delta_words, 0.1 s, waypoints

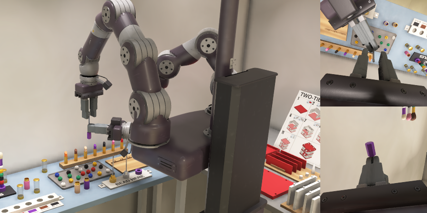R -226 684 1692, -99 1 12, -12 0 -99, 3. L -233 629 1693, 0 100 0, -71 0 -71, 26. Base. Camera 902, 2 33 94, 100 -5 0

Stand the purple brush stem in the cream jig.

R right 1 tipaway 0 close 3 L down 14 tipaway 0 B500500500
